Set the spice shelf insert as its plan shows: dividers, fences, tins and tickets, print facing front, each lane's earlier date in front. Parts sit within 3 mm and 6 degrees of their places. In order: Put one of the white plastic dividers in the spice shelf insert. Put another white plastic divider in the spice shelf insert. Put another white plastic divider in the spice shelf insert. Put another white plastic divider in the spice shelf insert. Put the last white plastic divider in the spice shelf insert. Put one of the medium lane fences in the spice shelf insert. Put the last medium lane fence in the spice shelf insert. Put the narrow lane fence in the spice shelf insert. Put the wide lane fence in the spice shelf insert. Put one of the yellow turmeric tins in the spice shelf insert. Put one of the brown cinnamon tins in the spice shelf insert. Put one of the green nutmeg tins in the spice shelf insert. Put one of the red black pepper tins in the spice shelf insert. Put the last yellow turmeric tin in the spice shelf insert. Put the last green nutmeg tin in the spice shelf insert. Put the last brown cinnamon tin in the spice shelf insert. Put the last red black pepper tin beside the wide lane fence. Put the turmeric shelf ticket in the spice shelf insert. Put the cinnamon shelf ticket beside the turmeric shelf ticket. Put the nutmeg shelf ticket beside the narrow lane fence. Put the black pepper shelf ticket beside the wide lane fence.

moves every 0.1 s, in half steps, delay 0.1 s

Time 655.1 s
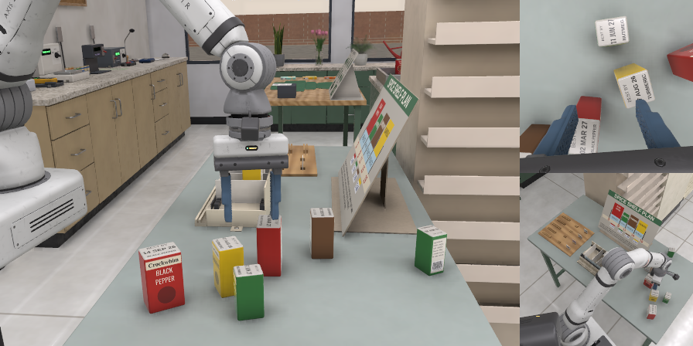C517 R493578421499600495401498485062e429459458

R500516408508494498500
R499518431506494499500
R498520460503496499500
R500516483
R502506494500500500500
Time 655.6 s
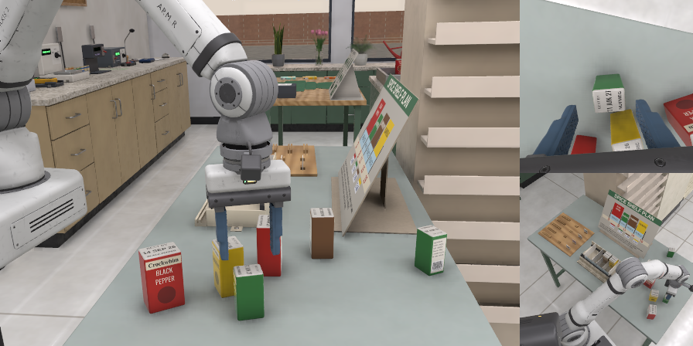C517 R493582408500600499402500482062e431465447

hold
hold
hold
R499504502
R496510502
R495520504
